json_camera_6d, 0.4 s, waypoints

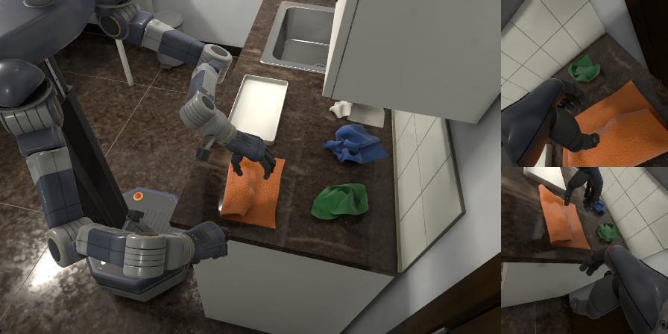R -100 193 810, 3 57 82, 74 -57 37, 50, tips 15 14 124, 24 79 125, 6 79 125, -10 40 66, -22 39 60. L 7 17 954, 10 63 77, -98 -5 18, 58, tips 15 -11 124, 22 -83 125, 4 -84 126, -13 -84 122, -28 -86 109. Base. Camera 1761, 3 -62 -79
{"right": {"position": [-0.100, 0.193, 0.810], "rotation": [-0.674, -0.596, 0.437, 0.738, -0.567, 0.365], "gripper": 0.050, "thumb": [0.015, 0.014, 0.124], "index": [0.024, 0.079, 0.125], "middle": [0.006, 0.079, 0.125], "ring": [-0.010, 0.040, 0.066], "little": [-0.022, 0.039, 0.060]}, "left": {"position": [0.007, 0.017, 0.954], "rotation": [-0.150, 0.773, -0.616, -0.983, -0.051, 0.175], "gripper": 0.058, "thumb": [0.015, -0.011, 0.124], "index": [0.022, -0.083, 0.125], "middle": [0.004, -0.084, 0.126], "ring": [-0.013, -0.084, 0.122], "little": [-0.028, -0.086, 0.109]}, "base": [0.000, 0.000, 0.000]}

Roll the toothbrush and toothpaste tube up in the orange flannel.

{"right": {"position": [-0.100, 0.193, 0.810], "rotation": [-0.674, -0.595, 0.438, 0.738, -0.567, 0.365], "gripper": 0.050, "thumb": [0.015, 0.015, 0.124], "index": [0.024, 0.079, 0.125], "middle": [0.006, 0.079, 0.125], "ring": [-0.010, 0.040, 0.066], "little": [-0.021, 0.039, 0.060]}, "left": {"position": [0.006, 0.013, 0.950], "rotation": [-0.149, 0.770, -0.620, -0.980, -0.029, 0.199], "gripper": 0.060, "thumb": [0.015, -0.009, 0.124], "index": [0.022, -0.084, 0.125], "middle": [0.004, -0.085, 0.126], "ring": [-0.013, -0.084, 0.122], "little": [-0.027, -0.087, 0.109]}, "base": [0.000, 0.000, 0.000]}
